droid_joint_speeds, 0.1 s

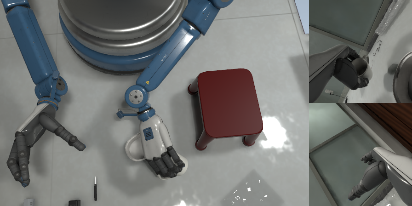R joints -3 17 -22 84 46 39 40, 726 -202 411, 82 57 8, 49 -76 43, 136, tips 21 -16 175, 30 148 177, 6 149 178, -18 150 173, -40 147 146. L joints 19 11 -58 67 -52 -64 69, 727 132 146, 39 52 -76, -91 12 -39, 69, tips 22 -22 177, 30 -113 178, 5 -112 178, -18 -106 173, -39 -108 155. Torso joints 16. Camera 839 87 1155, -32 1 -95, 9 100 -2

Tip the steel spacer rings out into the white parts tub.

[0.00, 0.00, 0.00, 0.00, 0.00, 0.00, 0.00, 0.00, 0.000, 0.000, 0.000, 0.000, 0.000, 0.000, 0.000, 0.000, 0.000, 0.000, 0.000, 0.000, 0.000, 0.000, 0.000, 0.03, -0.02, -0.27, -0.08, -0.24, 0.06, -0.29, 0.60, 0.000, 0.000, 0.000, 0.000, 0.000, 0.000, 0.000, 0.000, 0.000, 0.000, 0.000, 0.000, 0.000, 0.000, 0.000, 0.000]
